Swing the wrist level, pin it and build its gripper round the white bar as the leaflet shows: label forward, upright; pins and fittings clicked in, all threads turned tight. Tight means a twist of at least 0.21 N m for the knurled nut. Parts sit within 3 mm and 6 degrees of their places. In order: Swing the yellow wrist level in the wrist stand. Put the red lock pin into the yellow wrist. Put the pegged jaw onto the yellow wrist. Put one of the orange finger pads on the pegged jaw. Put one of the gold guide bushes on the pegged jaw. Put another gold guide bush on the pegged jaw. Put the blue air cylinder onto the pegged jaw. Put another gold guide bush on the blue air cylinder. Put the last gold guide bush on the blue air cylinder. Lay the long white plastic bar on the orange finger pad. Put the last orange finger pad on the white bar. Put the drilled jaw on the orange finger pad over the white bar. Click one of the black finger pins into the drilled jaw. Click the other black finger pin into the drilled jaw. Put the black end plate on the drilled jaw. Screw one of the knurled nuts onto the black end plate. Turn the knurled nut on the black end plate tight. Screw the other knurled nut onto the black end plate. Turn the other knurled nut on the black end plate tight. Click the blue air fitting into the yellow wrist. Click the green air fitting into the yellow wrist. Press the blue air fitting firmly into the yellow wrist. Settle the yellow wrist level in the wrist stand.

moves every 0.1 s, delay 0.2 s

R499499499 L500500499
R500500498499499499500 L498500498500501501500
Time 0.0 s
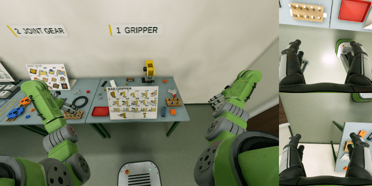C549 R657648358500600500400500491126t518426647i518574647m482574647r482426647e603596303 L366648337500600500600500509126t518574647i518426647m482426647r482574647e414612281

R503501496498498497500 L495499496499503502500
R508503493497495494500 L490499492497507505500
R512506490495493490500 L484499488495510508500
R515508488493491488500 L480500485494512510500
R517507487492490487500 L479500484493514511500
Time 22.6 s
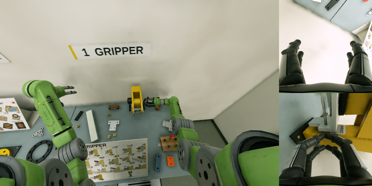C549 R512679380407531520470405507000t518492645i518505645m482507645r482493645e558624300 L370620354463577552419500442126t518574647i518426647m482426647r482574647e431612267

R492502498
R494501496t500502500m500498500r500502500
R497501493499500500500t500506498i500492497m500493498r500507498
R498502490497500500500t500518491i500476486m500477487r500523487
R498503488495500499500t500528482i500462471m500463472r500537472
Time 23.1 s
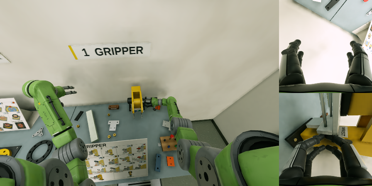C549 R508680381407531521470405507000t518492645i518505645m482507645r482493645e556625300 L369620354463577552419500442126t518574647i518426647m482426647r482574647e431612267

R498505486495500499500t500531478i500459465m500460467r500540467
R498505484495499500500
R498506482494499500500i500459466
R498507480494499500500m500460468r500540468
R498506479494499500500t502530480i500458466
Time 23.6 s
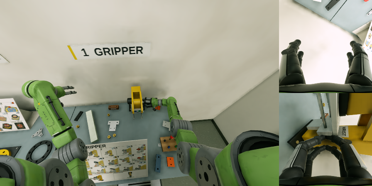C549 R508681378407532519470406514000t517495644i518504645m482505644r482495644e556625297 L369620353463577552419500442126t518574647i518426647m482426647r482574647e431611265

R498506479494499500500
R497505479495499500500
R497505479495498500500
R497504479495498501500
R497504480495499501500
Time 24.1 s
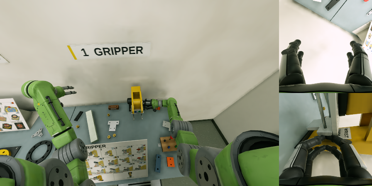C549 R508683374407534516471408525000t516495645i518504645m482504644r482495644e556626294 L369620353463577552419500442126t518574647i518426647m482426647r482574647e431611264

R497503479495499500500
R496503479495499500500
R496502480495499501500
R496502482496499501500
R496501483498499500500
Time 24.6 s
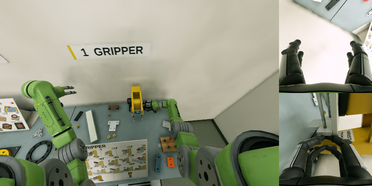C549 R508684370407534513472410534000t516495644i518504645m482504644r482495644e556626293 L369620353463577552419500442126t518574647i518426647m482426647r482574647e431611264

hold
R496500486500499500500
hold
hold
R496500485499499500500
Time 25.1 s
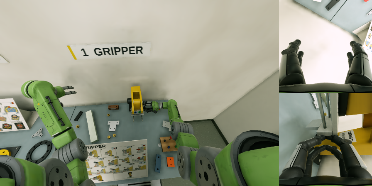C549 R508685368407534511473412539000t516495644i518504645m482504644r482495644e556626292 L369620353463577552419500442126t518574647i518426647m482426647r482574647e431611264

R496500481496500500500
R497500476492500500500
R497500473490499500500
R497499472490499500500
R497498472489500500500
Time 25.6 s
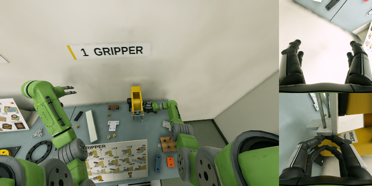C549 R508685365407535509473415545000t516495645i518504645m482504644r482495644e555626290 L369620353463577552419500442126t518574647i518426647m482426647r482574647e431611264

R497497472489501501500
R497496473489500501500e499498490
R497494473490500501500
R497493474490501501500
R498492475490501501500
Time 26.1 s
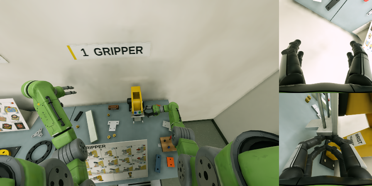C549 R509687356407536503474427563000t516495644i518504645m482504644r482495644e555627286 L369620353463577552419500442126t518574647i518426647m482426647r482574647e431612264

R498491475490501501500
R498489476490501501500
R498488476490501501500
R498487477490501500500i500457465
R498486478491501500500
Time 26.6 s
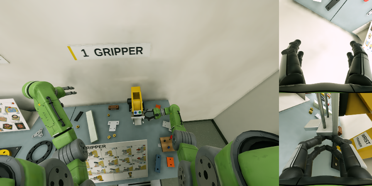C549 R510686347406535498477442578000t517496644i518505645m482504644r482495644e555627280 L369621353463577552419500442126t518574647i518426647m482426647r482574647e431612264

R498485479491501501500
R498485480491501501500
R498484481491501501500
R498483482491502500500
R498482483491502500500
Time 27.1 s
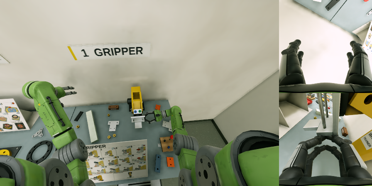C549 R510682339406534493479461590000t517496644i518505645m482504644r482495644e554625275 L369621353463577552419500442126t518574647i518426647m482426647r482574647e431612264

R498481484491502500500
R497481486492501500500
R497482488494501500500
R497484490496501500500
R496486492497501500500
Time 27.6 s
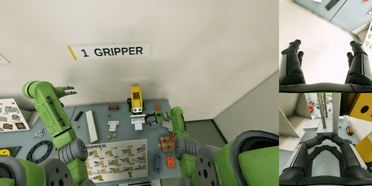C549 R511677332406533489482481596000t516496644i518505645m482504644r482495644e554622271 L369621353463577552419500442126t518574647i518426647m482426647r482574647e431612265

R496486493497501500500
R496486494497500500500
R496486494498500500500
R496486494498501500500
R496486494497501500500
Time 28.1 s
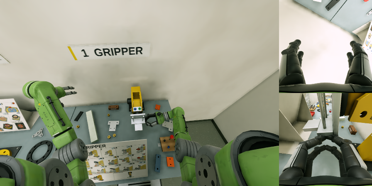C549 R511674329406532487484491598000t516497644i518505645m482504644r482495644e553619269 L369621353463577552419500442126t518574647i518426647m482426647r482574647e430612265

R496486494497500500500
R496486495497500500500
R496486495497501500500
R496486495497501500500
R496485496498500500500
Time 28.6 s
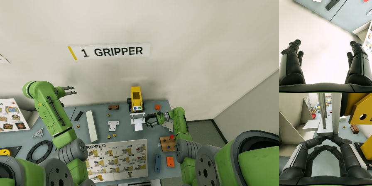C549 R512671327406531486485499599000t516497644i518505645m482504644r482495644e553618268 L369621353463577552419500442126t518574647i518426647m482426647r482574647e430612265

R496486496497500499500e499499497
R495486497497500499500e498501497
R495487497497500500500e499500499
R495488498498499500500e499498500
R495487498499500500500
